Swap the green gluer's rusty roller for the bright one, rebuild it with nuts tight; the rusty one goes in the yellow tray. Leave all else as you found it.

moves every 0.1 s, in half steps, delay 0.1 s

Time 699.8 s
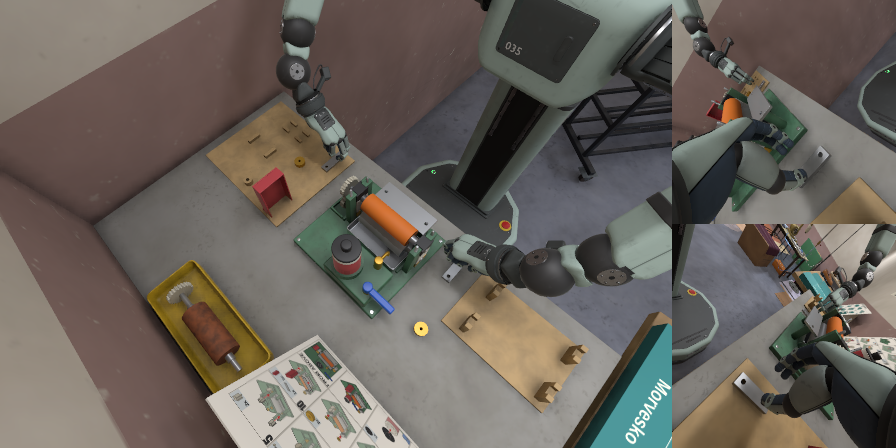C564 R490665378500600500569500427030t513518605i520560605m505560605r492534555e496563435 L555668305501600500568500427031t513483605i520439606m506439605r492466555e611563301

R503514503 L503514500
R503506500e494512500 L501506501
L501502501
hold
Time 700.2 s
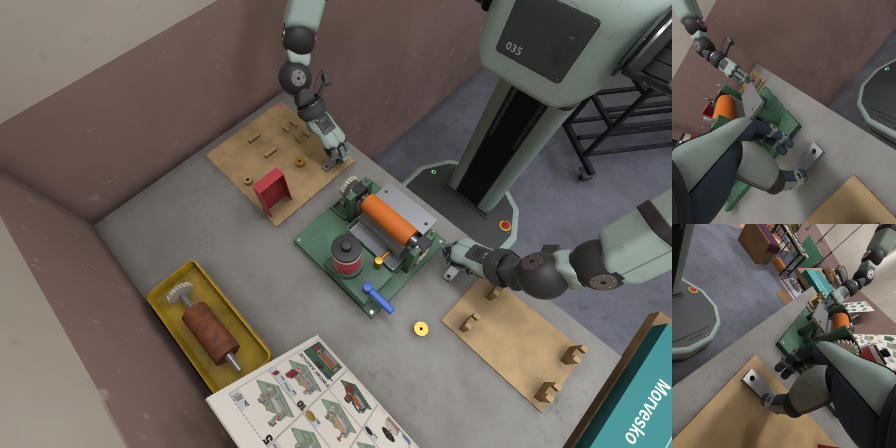C564 R490668378500600500568500427030t513518605i520560605m505560605r492534555e494566435 L555671305500600500568500427031t513483605i520439606m506439605r492466555e610566300

hold
hold
R499514501500496500500 L501512501501498501500
R496528502500494500500 L501526501
R496532502 L500534500500498500500
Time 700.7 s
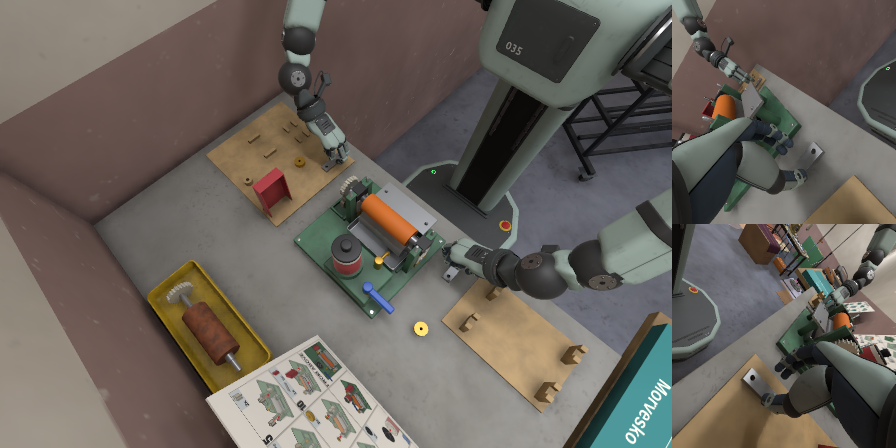C564 R490669378500600500569500428030t513518605i520560605m505560605r492534555e494567434 L555672305500600500569500427031t513483605i520439606m506439605r492466555e609567300

R499530501 L500530500
R501518501 L501518501
hold
Lt499499500
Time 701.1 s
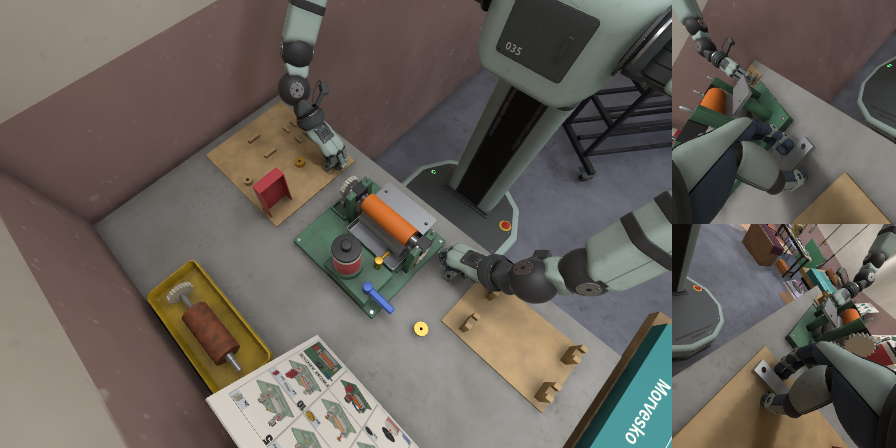C564 R489675378500600500570500429031t513517605i520560605m505560605r492534555e492572432 L554677305500600500569500428031t513483605i520439606m506439605r492466555e608572299

hold
Rt500503499m500499500 Lt500498500i500503500m500502500
Rt500506499i500496500m500495500 Lt500495500i500506500m500505500
Lm500505500
Rt500504500m500495500 Lt500494500i500507500m500505500
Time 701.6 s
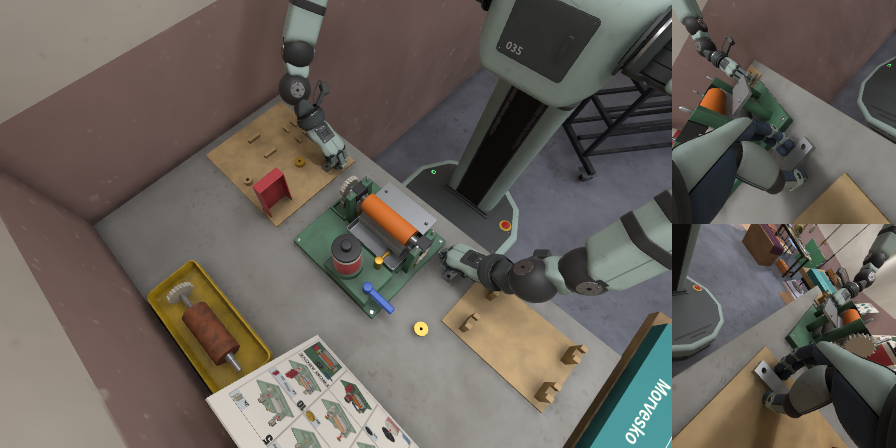C564 R489675378500600500570500429025t512521604i520559605m505558605r492534555e492572432 L554677305500600500569500428027t513482605i520441606m506442605r492466555e607572299

Rt500503500i500496500m500495500 Lt500494500i499507500m500505500
Ri500496500m500495500 Lt500494500i499507500m500505500
Rt500499500i500495500m500495500 Lt500493500i499508499m500506500
Ri500495500m500501500 Lt500498500i500509499m500504500
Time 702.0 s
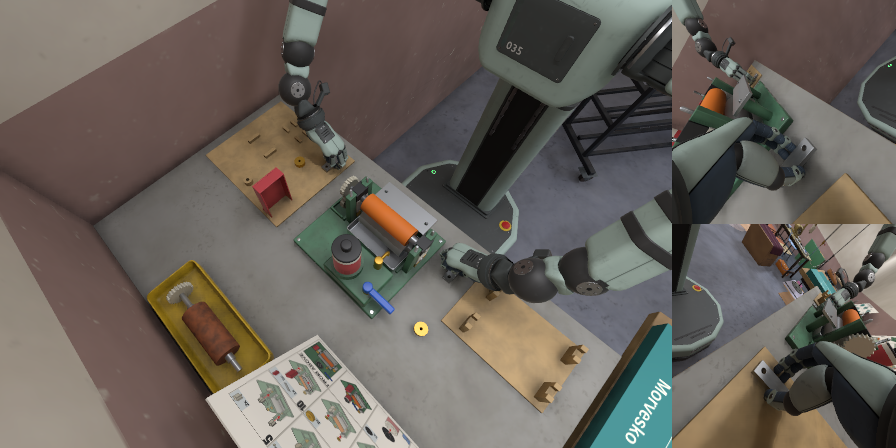C564 R489675378500600500570500429019t512522604i520556605m505553606r492534555e492572432 L554677305500600500569500428017t513478605i520448607m506448606r492466555e607572299

Rt500499500i500495500 Lt500496499i500505499m500502499
Ri500495500 Lt500491498i499505498m499503498r500500499
Ri500494500 Lt501486496i498506497m499505497r500500497
Ri499493499 Lt501484495i498508497
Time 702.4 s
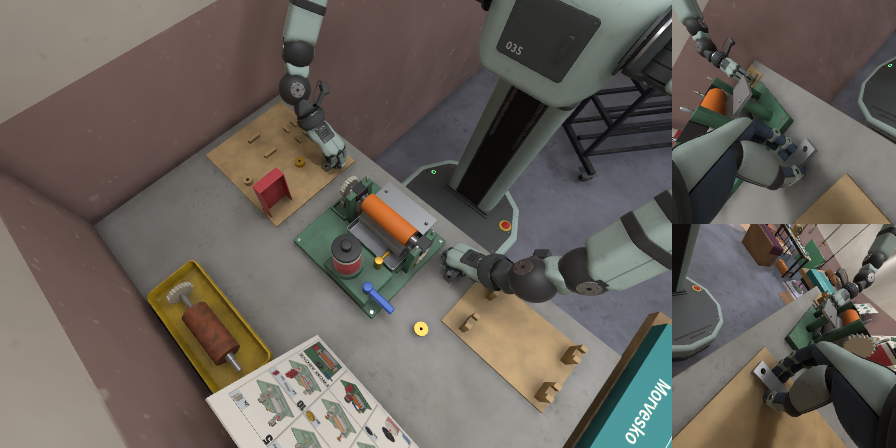C564 R489674378500600499570500429020t512521604i520553606m505554606r492534555e492572432 L554677305500600500569500428016t513478605i520449606m505449606r492466555e607572299

Rt500502500i499497499m500498500 Lt501486496
Rt501507499i499496499m500496499 Lr500500498
Rt501512497i499495498m500495498r500500498 Lr500500498
Rt501512497i499493498m500495498
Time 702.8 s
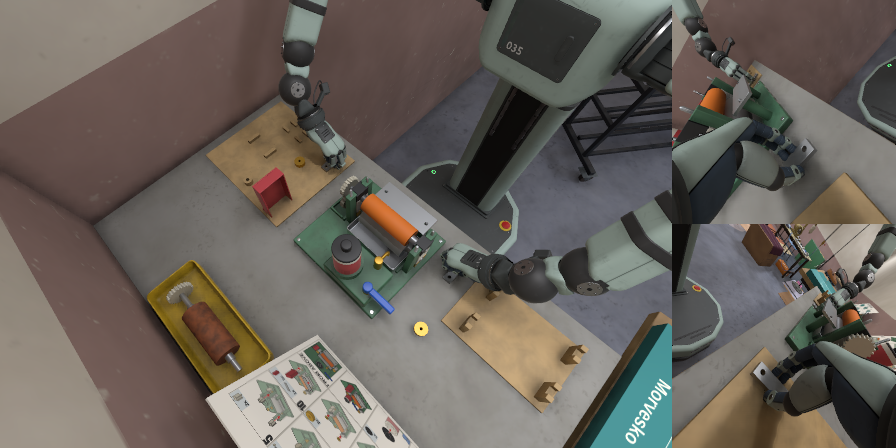C564 R489674378500600500570500429017t512522604i520551606m505552605r492534555e492572432 L554677305500600500569500428015t513477605i520449606m505449605r492466552e608572299

Rt501512497i499492497m500495498r500500497 L501502501r500500498
R500494503 L501494501
R500482503r500500498 L501482501
R504462493m499495498r500500498 L501462501r500499498
R511446483 L502444504e520466508
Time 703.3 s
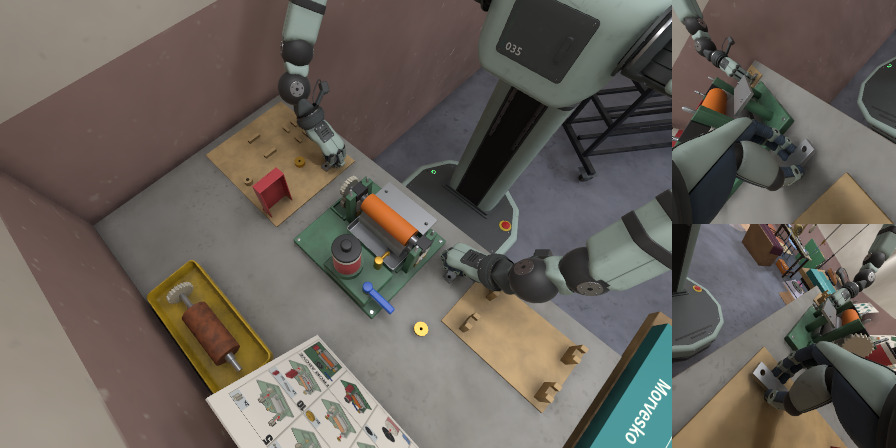C564 R489673378500600500570500429016t512523604i521551605m506552605r492534552e493571433 L554676305500600500569500428015t512477605i520449606m505449605r492466549e608570299

R518428463t502512497r500500498 L494424503
R528416444500502500500 L486410503
R530412430r500501498 L473402505r500499499
R531416425 L462400508500502500500
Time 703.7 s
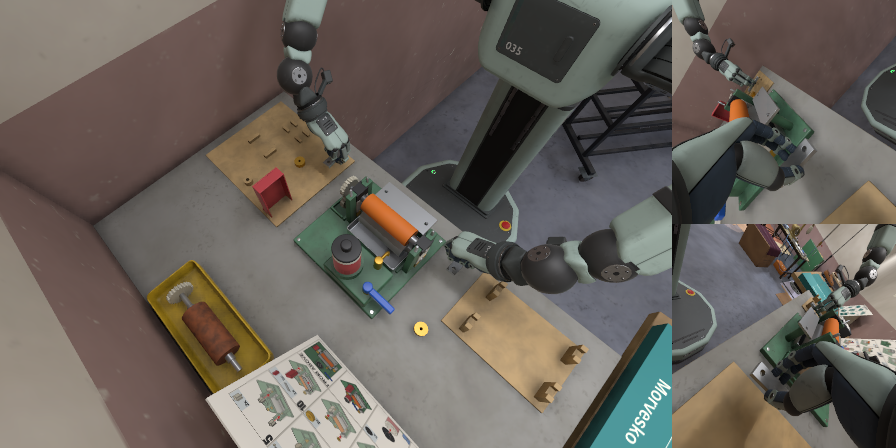C564 R492659370500600500570500428015t512523604i521550605m505552605r492534549e497562432 L552661306500600500570500428015t512477605i520449606m505449605r492465548e613561302

R532420421499502499500 L452406510
R534424420 L444414513
R534436422r500501499 L441432514
R531452431i499496499 L445456512
